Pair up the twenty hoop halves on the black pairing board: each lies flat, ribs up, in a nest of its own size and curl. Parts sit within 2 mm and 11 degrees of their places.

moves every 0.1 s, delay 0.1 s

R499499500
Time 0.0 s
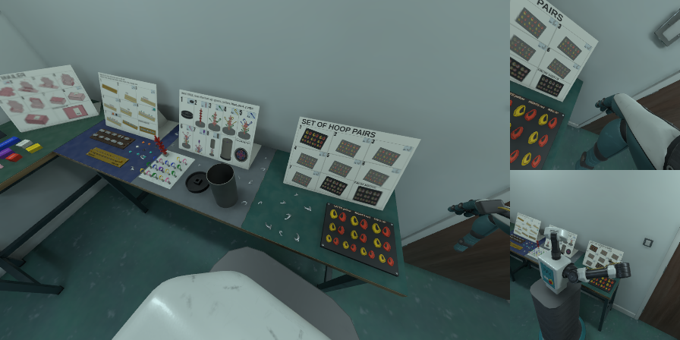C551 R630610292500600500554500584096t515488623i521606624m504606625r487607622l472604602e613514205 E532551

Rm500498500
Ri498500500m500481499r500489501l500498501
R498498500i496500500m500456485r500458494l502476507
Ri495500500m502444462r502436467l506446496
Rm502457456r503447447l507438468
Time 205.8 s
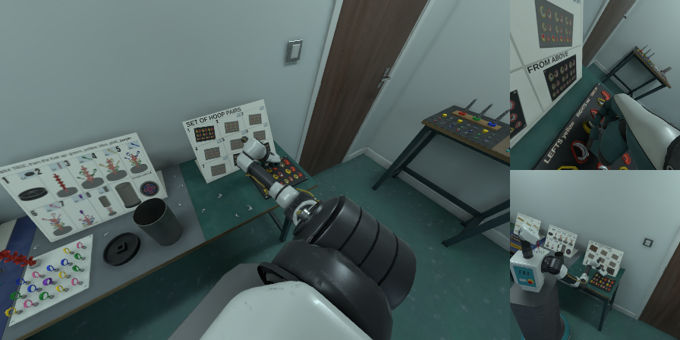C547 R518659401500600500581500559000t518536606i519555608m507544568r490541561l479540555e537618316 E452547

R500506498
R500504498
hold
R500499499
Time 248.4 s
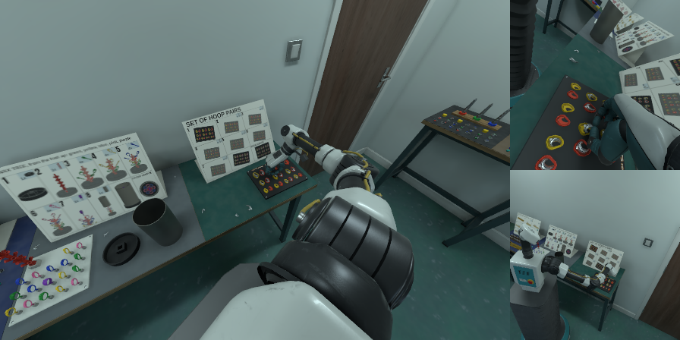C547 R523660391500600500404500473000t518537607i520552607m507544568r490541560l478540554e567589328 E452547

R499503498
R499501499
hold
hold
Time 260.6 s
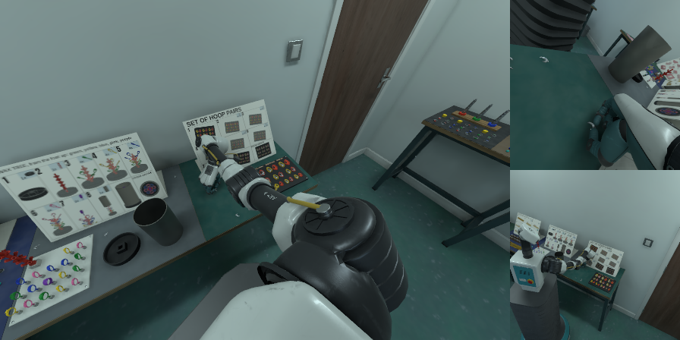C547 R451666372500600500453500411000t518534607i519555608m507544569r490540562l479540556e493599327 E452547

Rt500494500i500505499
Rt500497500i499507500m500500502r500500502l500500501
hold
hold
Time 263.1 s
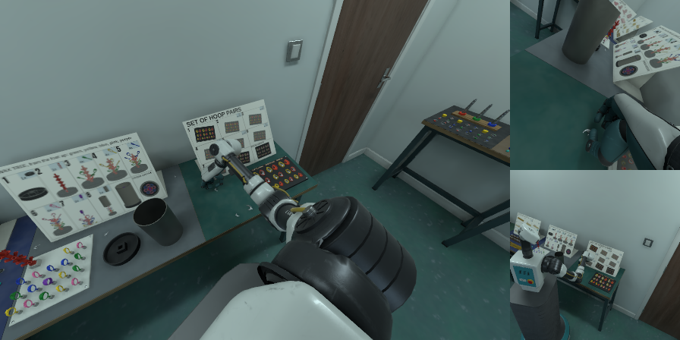C547 R452660372500600499405500470004t518533607i518561608m506543574r490540566l479539560e518618317 E452547

R501497498500520500500
R501497499500520501500
R501497498500520500500
R501498498501520500500
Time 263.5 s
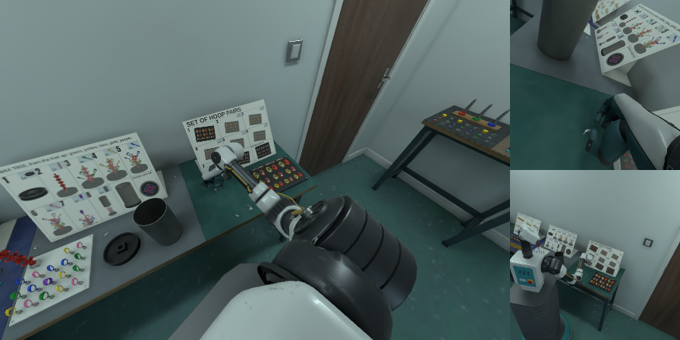C547 R452659372500600499400500494004t518533607i518561608m506543574r490540566l479539560e523621312 E452547

R501497498501520500500
R501497498500519500500
R501497498500519500500
R501498498500519500500
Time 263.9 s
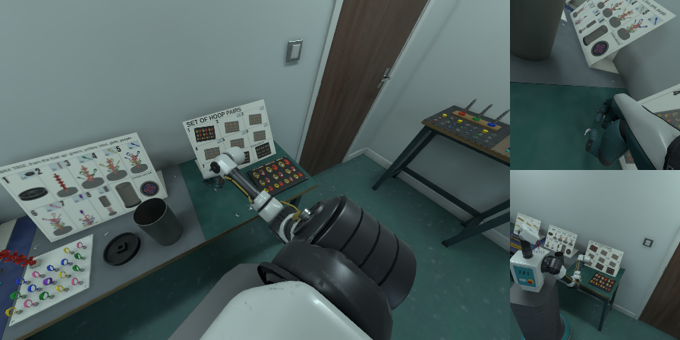C547 R452659371500600500403500525004t518533607i518561608m506543574r490540566l479539560e525625307 E452547

R501498499501519500500
R500498499501512500500
R500498499500505499500
hold
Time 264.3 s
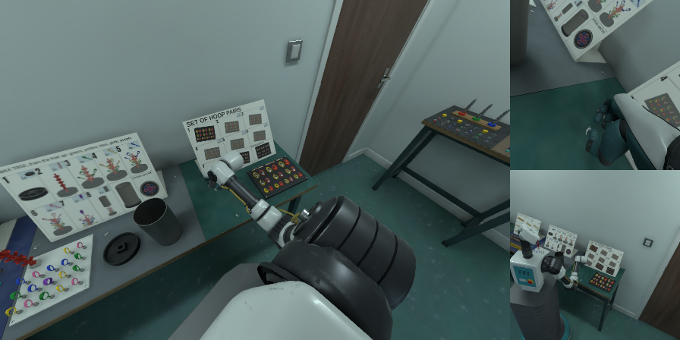C547 R453659371499600500412499547004t518533607i518561608m506543574r490540566l479539560e524627301 E452547

hold
hold
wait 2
R499499499
hold
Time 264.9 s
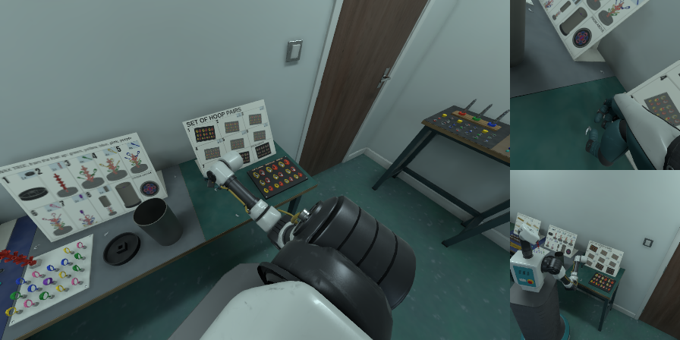C547 R453659371500600500412500548004t518533607i518561608m506543574r490540566l479539560e524627301 E452547

hold
hold
R500498499501508500500
R501497499501515500500
R501497498500519500500
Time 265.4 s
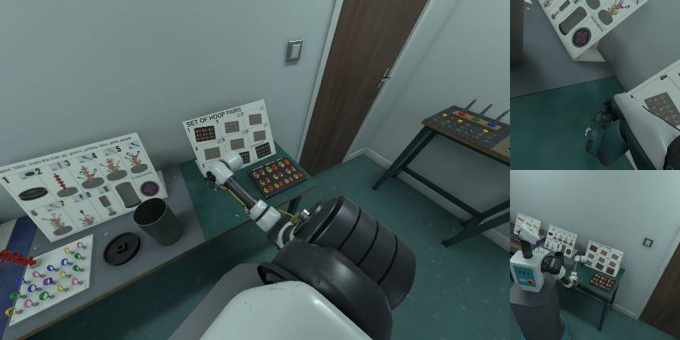C547 R453659371500600500414500551004t518533607i518561608m506543574r490540566l479539560e523628301 E452547

R501497498500520500500
R500498498500520500500
R500498498500520500500
R501497498500520500500
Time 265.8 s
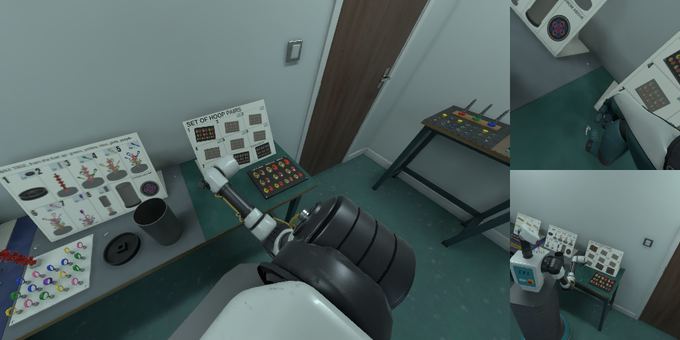C547 R453658371500600500431500573004t518533607i518561608m506543574r490540566l479539560e519630295 E452547

R501497498501520499500
R501497498501519499500
R501497498500519500500
R501497499500520500500
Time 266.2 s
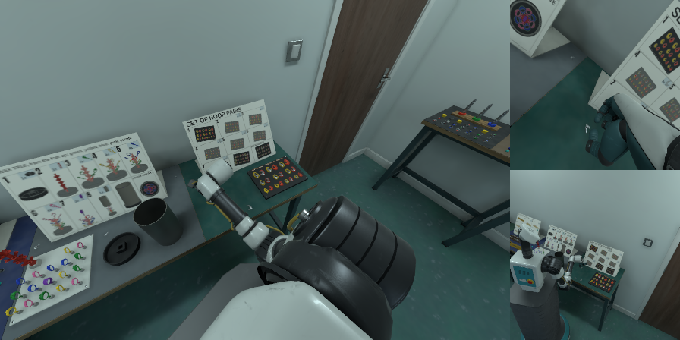C547 R454658371500600500454500589004t518533607i518561608m506543574r490540566l479539560e513631290 E452547

R500498499500520500500
R501498498500519499500
R501499498500519499500
R501499499500520499500
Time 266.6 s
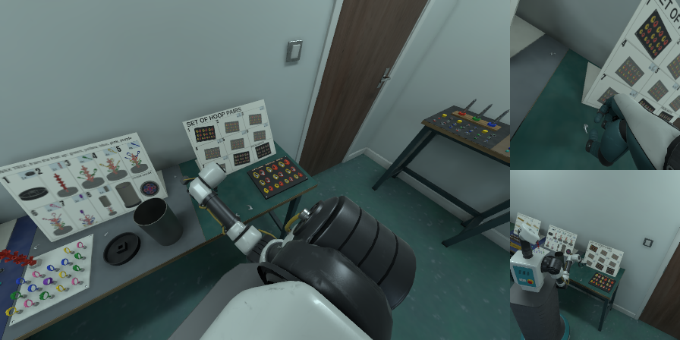C547 R454657371500600500480500598004t518533607i518561608m506543574r490540566l479539560e508631287 E452547

R500499499501520500500
R501500498501520500500
R500500498500519500500
R500500499500518499500
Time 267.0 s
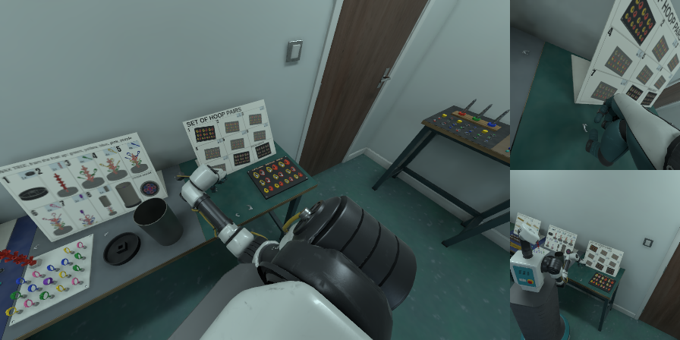C547 R455657371500600500504500600004t518533607i518561608m506543574r490540566l479539560e502629285 E452547

R500500499500517500500
R500500499500514500500
R500499499500510500500
R500498499500506500500
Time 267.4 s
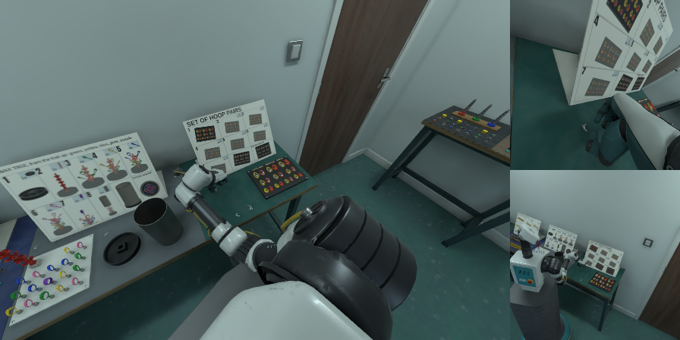C547 R455658371500600500531500595004t518533607i518561608m506543574r490540566l479539560e497628286 E452547

R500499499500504500500
hold
hold
hold
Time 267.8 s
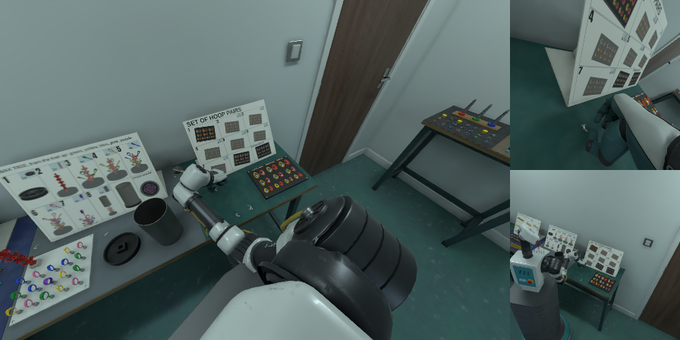C547 R455658371500600500537500593004t518533607i518561608m506543574r490540566l479539560e496627287 E452547

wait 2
R501504498500499500500
R501510498
R501514499500499499500
R501512499
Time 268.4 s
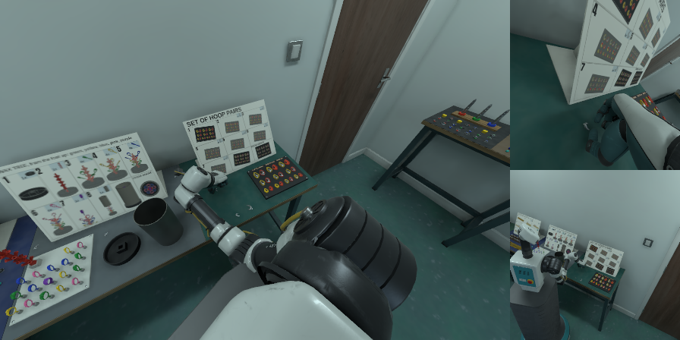C547 R455661371500600500536500593004t518533607i518561608m506543574r490540566l479539560e497627286 E452547

R501509499501499500500
R501507499
R500504499
R500502499
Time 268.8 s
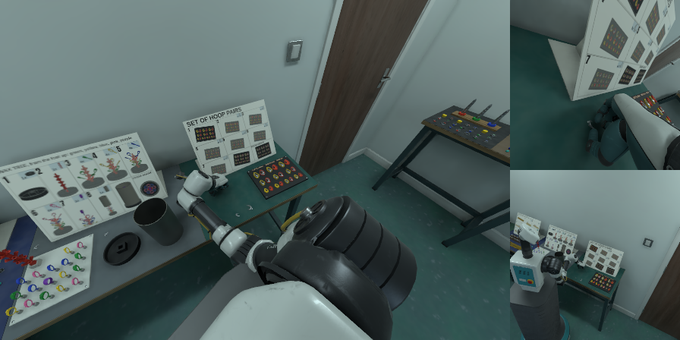C547 R455665371500600500535500594004t518533607i518561608m506543574r490540566l479539560e498628286 E452547

hold
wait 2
Rt500504499i501495500
hold
Rt500504500
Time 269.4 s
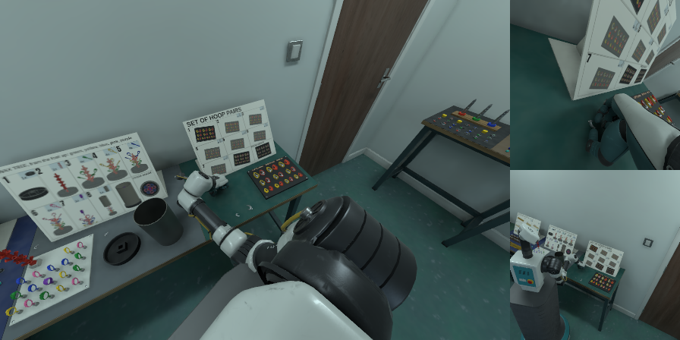C547 R455666371500600500535500594004t518533607i518561608m506543574r490540566l479539560e498628286 E452547

Ri500495500
Ri500495500
Rt500502500
Rt500502500
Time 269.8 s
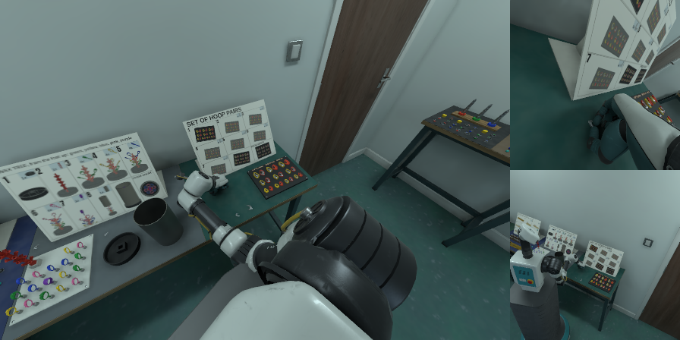C547 R455666371500600500535500594000t518537607i519555608m506543574r490540566l479539560e498628286 E452547

Rt499504500i500498500
Rt499504500
Rt500501499
Rt501503497i501496497m500500498r500500498l500500498
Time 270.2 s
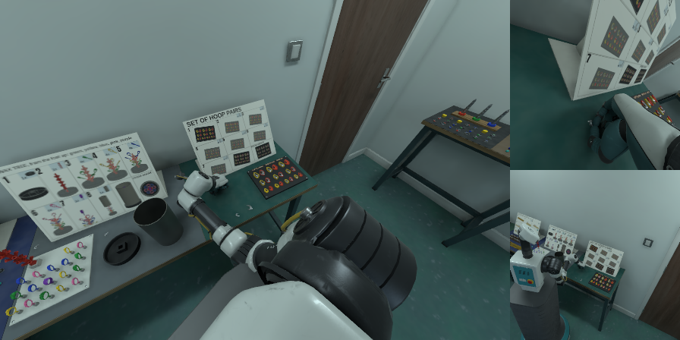C547 R455666371500600500535500594000t517539607i519553608m506543574r490540566l479539560e498628286 E452547

Rm500500497r500500497l501500497
Rt501504498i501495498m500500497
Ri501496498m500500497r500500497l501501497
R500497498m500500497r500500497
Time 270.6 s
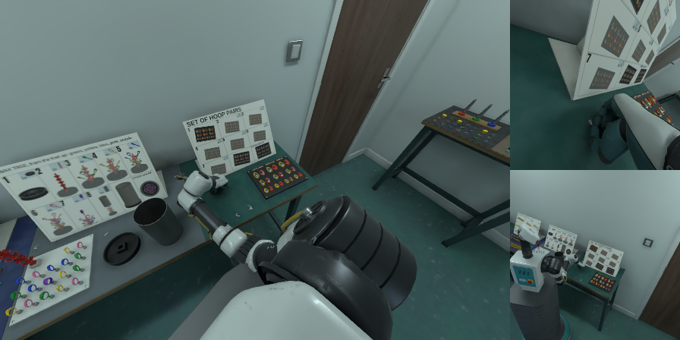C547 R455666371500600500535500594000t518539606i519552608m506544572r490540564l479539558e498628286 E452547

R499496498m500500497l500500498
R499493499m500500497r500500497l500500498
R500491499
R500489499m500501498r500501498l500501498
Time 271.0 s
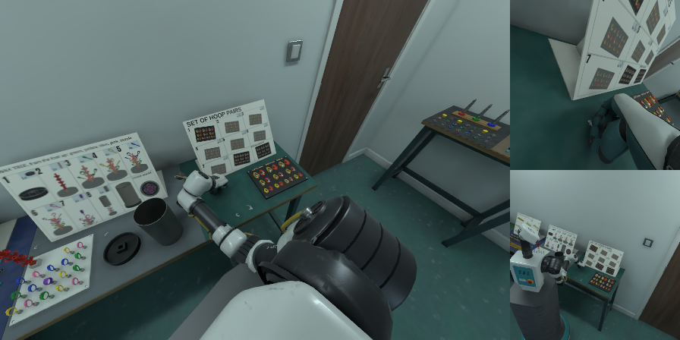C547 R455665371500600500535500594000t518539607i520552608m507544568r490540561l479540555e498628286 E452547

R500489499
hold
R500496499m500500499r499501499
hold
